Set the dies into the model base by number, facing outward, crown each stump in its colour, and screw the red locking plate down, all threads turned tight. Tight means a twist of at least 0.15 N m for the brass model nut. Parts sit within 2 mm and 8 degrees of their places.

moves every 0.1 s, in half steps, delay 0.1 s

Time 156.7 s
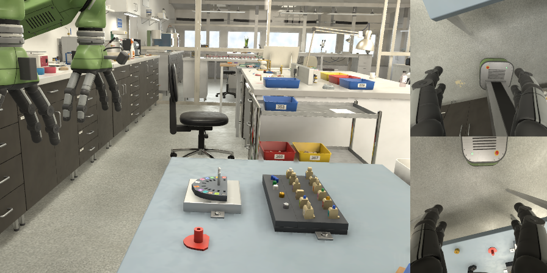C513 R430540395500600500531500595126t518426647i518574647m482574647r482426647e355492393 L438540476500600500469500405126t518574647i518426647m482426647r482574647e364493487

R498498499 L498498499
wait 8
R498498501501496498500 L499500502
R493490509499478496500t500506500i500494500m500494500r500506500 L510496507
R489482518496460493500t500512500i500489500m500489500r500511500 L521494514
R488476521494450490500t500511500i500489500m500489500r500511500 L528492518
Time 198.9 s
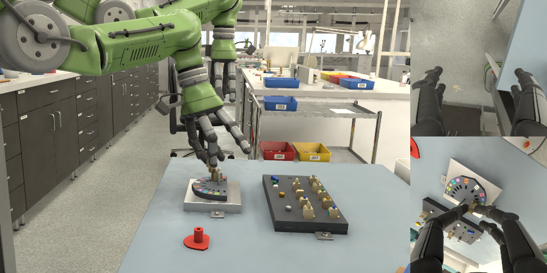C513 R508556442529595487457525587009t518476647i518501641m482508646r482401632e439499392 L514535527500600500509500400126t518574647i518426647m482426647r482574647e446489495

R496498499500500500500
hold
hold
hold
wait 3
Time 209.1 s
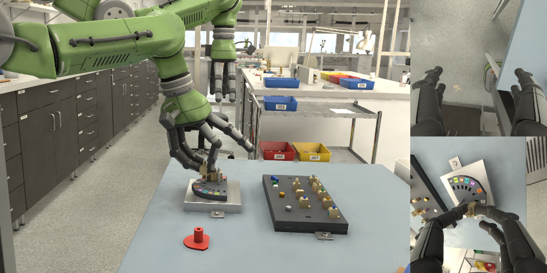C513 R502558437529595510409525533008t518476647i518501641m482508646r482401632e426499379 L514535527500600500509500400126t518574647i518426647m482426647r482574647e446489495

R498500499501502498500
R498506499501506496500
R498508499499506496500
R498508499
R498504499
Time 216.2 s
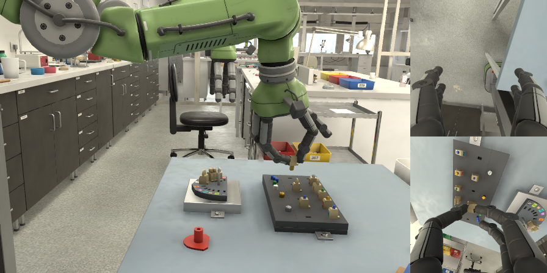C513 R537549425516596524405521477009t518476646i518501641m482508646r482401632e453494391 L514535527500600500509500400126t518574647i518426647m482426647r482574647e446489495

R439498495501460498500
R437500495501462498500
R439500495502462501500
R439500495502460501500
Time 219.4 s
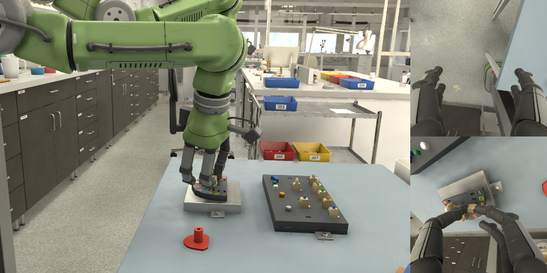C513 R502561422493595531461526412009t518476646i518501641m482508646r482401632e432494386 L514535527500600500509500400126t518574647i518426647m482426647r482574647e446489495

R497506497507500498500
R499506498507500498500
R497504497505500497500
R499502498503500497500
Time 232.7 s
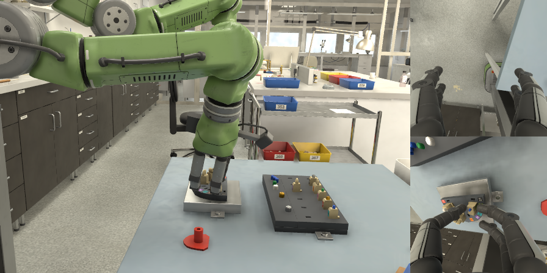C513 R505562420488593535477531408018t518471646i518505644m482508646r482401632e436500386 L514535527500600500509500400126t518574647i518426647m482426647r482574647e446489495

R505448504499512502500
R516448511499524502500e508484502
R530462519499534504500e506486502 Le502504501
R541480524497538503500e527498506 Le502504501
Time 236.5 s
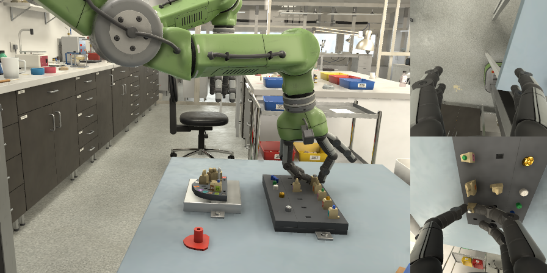C513 R555565444520596518402519507010t518475647i518500640m482508646r482401632e472497402 L514535527500600500509500400126t518574647i518426647m482426647r482574647e446489494

Rt500510497
hold
hold
R499482498
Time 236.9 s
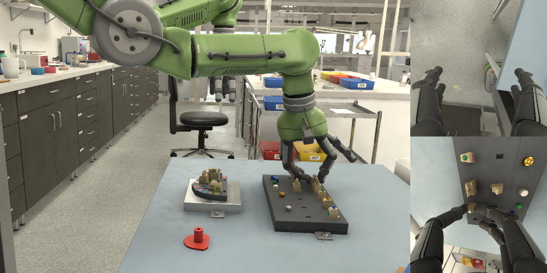C513 R555565444520596518402519507009t518476647i518500641m482508646r482401632e472497402 L514535527500600500509500400126t518574647i518426647m482426647r482574647e446489494

R499464498500498500500
R497448497500490500500
R493444496500478500500
R484446491501468498500
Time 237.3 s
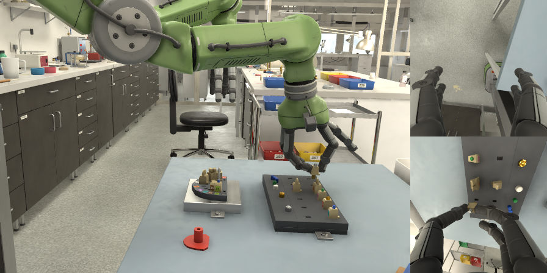C513 R555557444520596519402520502009t518476647i518501641m482508646r482401632e471496402 L514535527500600500509500400126t518574647i518426647m482426647r482574647e446489494

R473454484501464498500
R460470478500462500500
R453484474502460501500
R447494473502460501500
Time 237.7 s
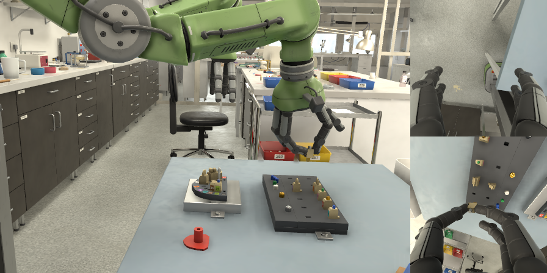C513 R549549441515596524405521477009t518476647i518501641m482508646r482401632e468495399 L514535527500600500509500400126t518574647i518426647m482426647r482574647e446489494

R447498473501460498500
R447500473500460500500
R447500473502460501500
R447500473502460501500
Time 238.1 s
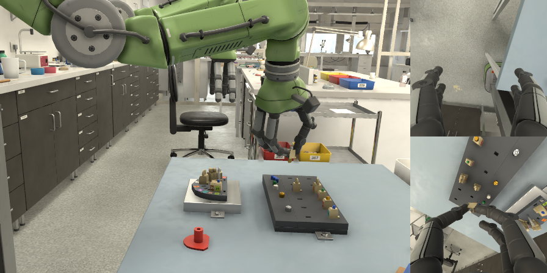C513 R538549435508596528415522451009t518476647i518501641m482508646r482401632e461497395 L514535527500600500509500400126t518574647i518426647m482426647r482574647e446489495

R447500473500460500500
R450498471500462500500
R450500471500462500500
R450500471500460500500
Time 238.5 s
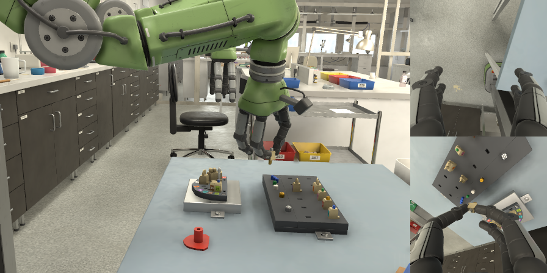C513 R528549430501595530432523430009t518476647i518501641m482508646r482401632e454498392 L514535527500600500509500400126t518574647i518426647m482426647r482574647e446489495

R451500474500460500500
R451500474502460499500
R452500472502460499500
R452502472500460500500
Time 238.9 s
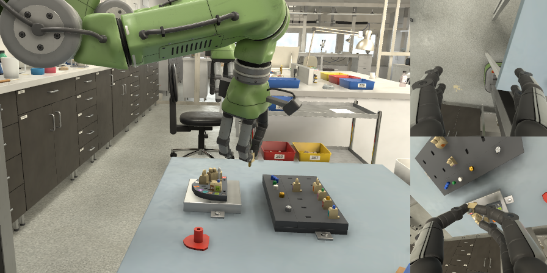C513 R518549425493595530455524414009t518476647i518501641m482508646r482401632e448497389 L514535527500600500509500400126t518574647i518426647m482426647r482574647e446489495

R455506475500460500500
R463518477500462500500
R474528482500464500500
R486530490500472500500
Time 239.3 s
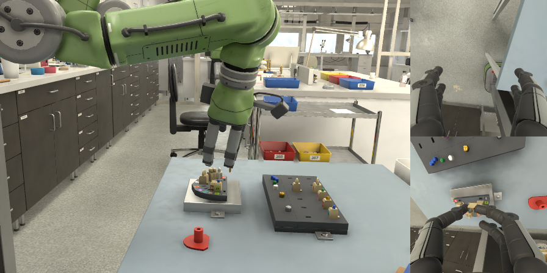C513 R509551420486595527480524405009t518476647i518501641m482508646r482401632e443496388 L514535527500600500509500400126t518574647i518426647m482426647r482574647e446489495

R495526495500482500500
R499514498
hold
hold
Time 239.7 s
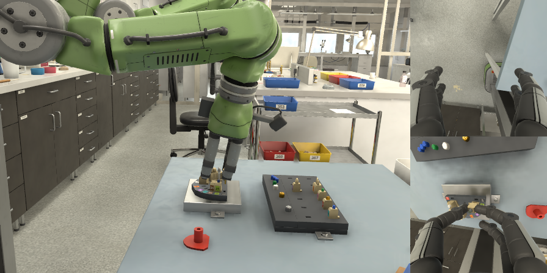C513 R508556419483595526491524403009t518476647i518501641m482508646r482401632e443496388 L514535527500600500509500400126t518574647i518426647m482426647r482574647e446489495

hold
hold
hold
R500500500
hold
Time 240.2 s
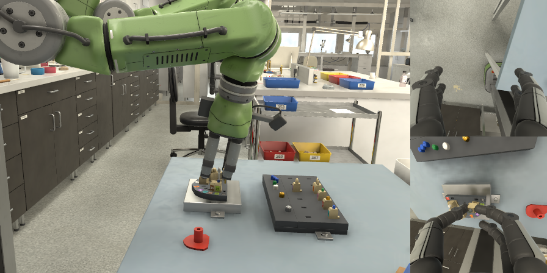C513 R508556419483595526490524403009t518476647i518501641m482508646r482401632e443496388 L514535527500600500509500400126t518574647i518426647m482426647r482574647e446489495

hold
R498502499502502499500
R496506499507504498500
R496510499507504496500
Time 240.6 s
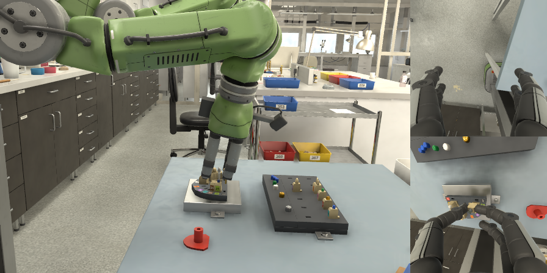C513 R509556419483595526490525404009t518476647i518501641m482508646r482401632e443496388 L514535527500600500509500400126t518574647i518426647m482426647r482574647e446489495

R496510499
R498508499
R498508499
R498508501
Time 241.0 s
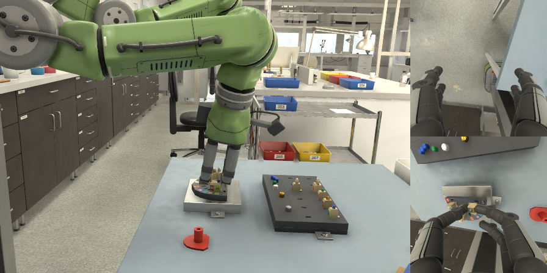C513 R508558419485594530489528405009t518476647i518501641m482508646r482401632e442498387 L514535527500600500509500400126t518574647i518426647m482426647r482574647e446489495

hold
R496504501
R496504499
R498506499
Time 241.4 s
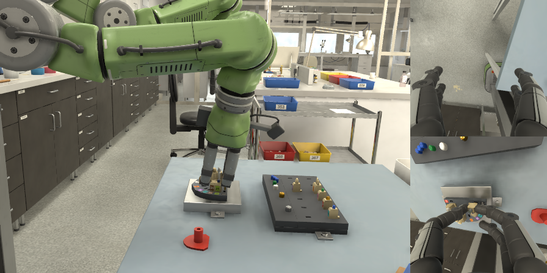C513 R508560419485594529489528405009t518476647i518501641m482508646r482401632e441498387 L514535527500600500509500400126t518574647i518426647m482426647r482574647e446489495

R499506498502500499500
R499508498506500500500
R497508497508502500500
R499506498509500498500
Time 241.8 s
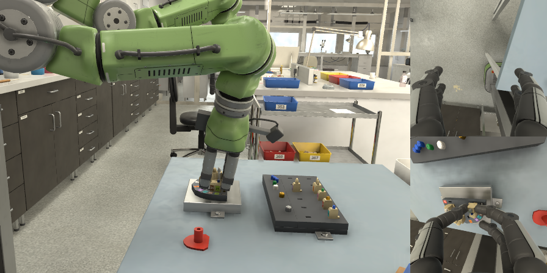C513 R508561419485594531489530405009t518476647i518501641m482508646r482401632e441499387 L514535527500600500509500400126t518574647i518426647m482426647r482574647e446489495

R499506498
R499504498502500499500
hold
hold
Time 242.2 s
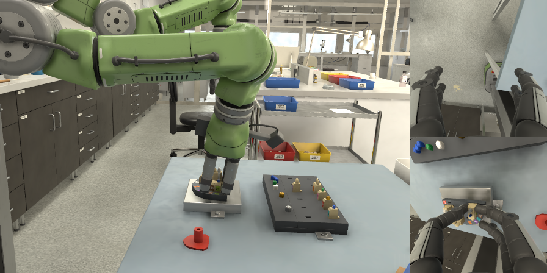C513 R508562419486593535489534406009t518476647i518501641m482508646r482401632e441499387 L514535527500600500509500400126t518574647i518426647m482426647r482574647e446489495

Rt500492500i500505504
Rt500487499i500507504
Rt500484499i500508504
Rt500495500i500504502
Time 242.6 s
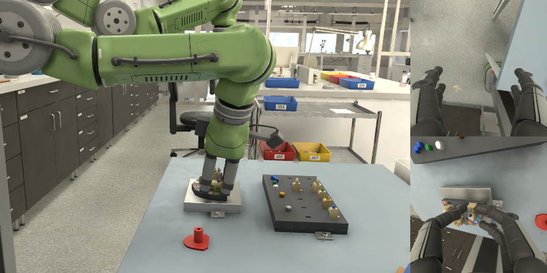C513 R508563419486593535489534407018t518470647i518504644m482508646r482401632e440499387 L514535527500600500509500400126t518574647i518426647m482426647r482574647e446489495

Rt500504500i500500501
Rt500508501i500498500
Rt500506500i500496499
Ri500496498
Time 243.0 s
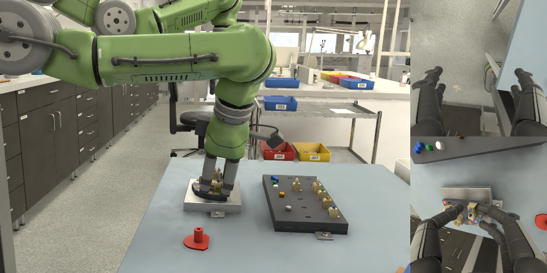C513 R508562419486593535489534407022t518467646i518505645m482508646r482401632e440499387 L514535527500600500509500400126t518574647i518426647m482426647r482574647e446489495

Rt500502500i500498499
Ri500501500
hold
hold
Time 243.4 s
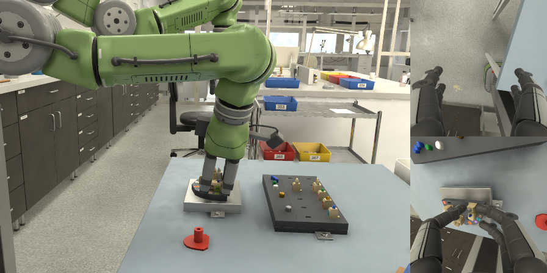C513 R508563419486593535489534407016t518470647i518502644m482508646r482401632e440499387 L514535527500600500509500400126t518574647i518426647m482426647r482574647e446489495

R498478499
R498458499500502500500
R502448499499512502500
R509454498499524504500
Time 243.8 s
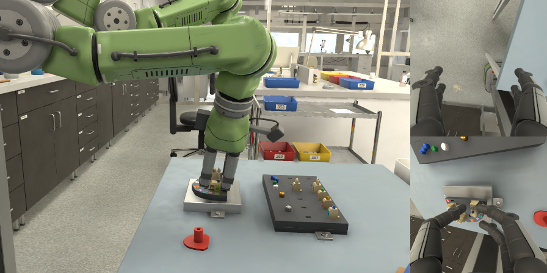C513 R508558419487593535488534407017t518471647i518504644m482508646r482401632e440498387 L514535527500600500509500400126t518574647i518426647m482426647r482574647e446489495

R521464493499534504500
R531476492499536504500e512490501
R538488490497538503500e518492501
R543496487497538503500e520498502
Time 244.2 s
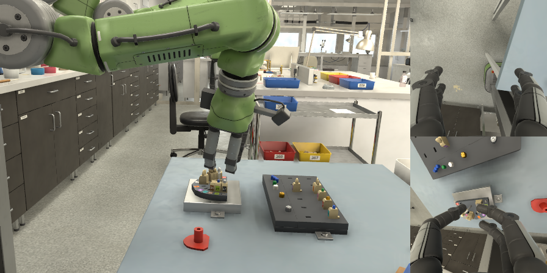C513 R512551418492593537468533411017t518471647i518504644m482508646r482401632e441497387 L514535527500600500509500400126t518574647i518426647m482426647r482574647e446489495

R541502487497540503500e518508501 Le500500500
R543498487498540501500
R541498487498538501500
R541500487498538501500
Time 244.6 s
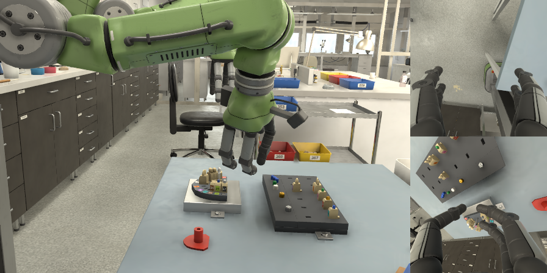C513 R522551416500593536444530423017t518471647i518504644m482508646r482401632e445497387 L514535527500600500509500400126t518574647i518426647m482426647r482574647e446489494

R541500487497538503500
R543500487497540503500
R543500487497540503500
R544500485498538501500
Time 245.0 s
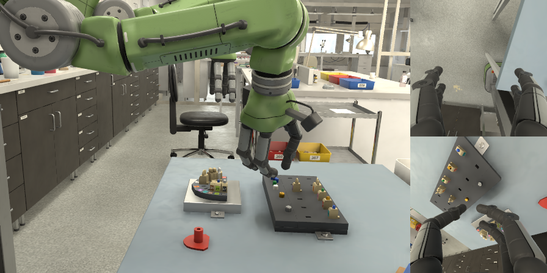C513 R531551413507594533424527440017t518471647i518504644m482508646r482401632e450498387 L514535527500600500509500400126t518574647i518426647m482426647r482574647e446488494

R544500485498538501500
R544498485498538501500
R544500485497538503500
R544500485497540503500
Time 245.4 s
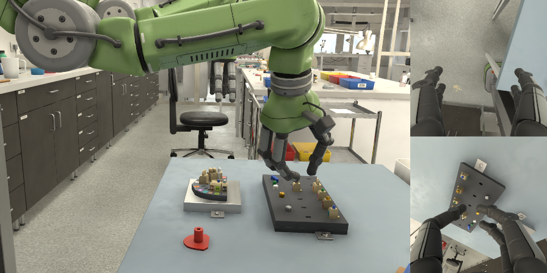C513 R541551410513595529410524463017t518471647i518504644m482508646r482401632e455498387 L514535527500600500509500400126t518574647i518426647m482426647r482574647e446488494

R544504485498540501500
R541510487498538501500
R532522488497538503500
R523532492497536503500
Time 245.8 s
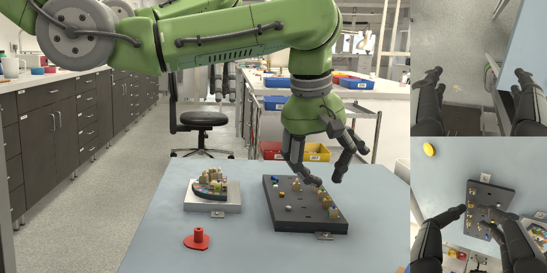C513 R550553407518596523403521488017t518471647i518504644m482508646r482401632e461498388 L514535527500600500509500400126t518574647i518426647m482426647r482574647e446488494

R512542495498526501500
R503546497
R498540499501504498500
R496528499
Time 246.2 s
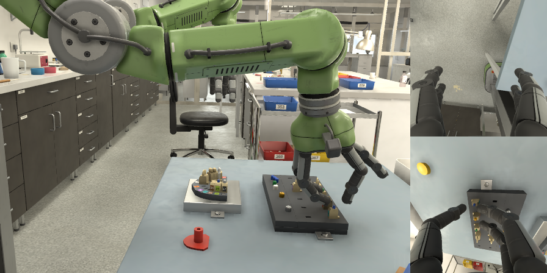C513 R554561406520596518402519506017t518471647i518504644m482508646r482401632e464499388 L514535527500600500509500400126t518574647i518426647m482426647r482574647e446488494

R496514499
hold
hold
Rt500505500i500495496
